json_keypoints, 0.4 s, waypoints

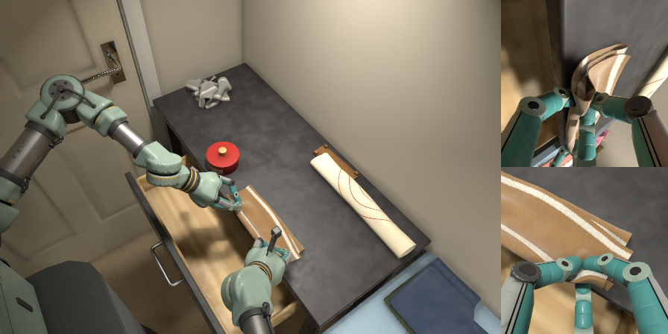R 611 -74 866, 60 36 -71, 14 -92 -36, 3, tips 0 -12 144, 8 2 143, -8 3 144. L 606 101 867, 61 -35 -71, 74 57 36, 1, tips 0 8 144, 9 -6 145, -7 -1 144. Base. Camera 336 -356 1732, 34 50 -80, 84 -55 2
{"right": {"points": [538.7, -118.0, 951.2, 609.7, -63.6, 870.3, 612.9, -84.9, 862.1], "thumb": [0.0, -11.5, 144.5], "index": [7.9, 2.4, 142.9], "middle": [-8.2, 3.1, 143.7]}, "left": {"points": [532.4, 142.8, 952.3, 613.5, 107.2, 870.6, 598.1, 95.3, 863.2], "thumb": [0.0, 7.7, 144.0], "index": [8.7, -5.8, 145.4], "middle": [-7.0, -0.5, 143.9]}, "base": [0.0, 0.0, 0.000]}

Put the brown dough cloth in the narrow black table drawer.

{"right": {"points": [442.1, -128.8, 938.5, 513.3, -75.8, 857.1, 516.2, -94.2, 850.0], "thumb": [0.0, -0.5, 138.5], "index": [-5.2, -3.4, 134.9], "middle": [5.8, -3.6, 135.4]}, "left": {"points": [436.0, 132.4, 939.9, 516.7, 96.6, 858.0, 502.0, 85.2, 850.9], "thumb": [0.0, -1.9, 138.2], "index": [-7.7, 4.7, 134.6], "middle": [8.0, 4.4, 134.4]}, "base": [-0.1, 0.0, 0.000]}
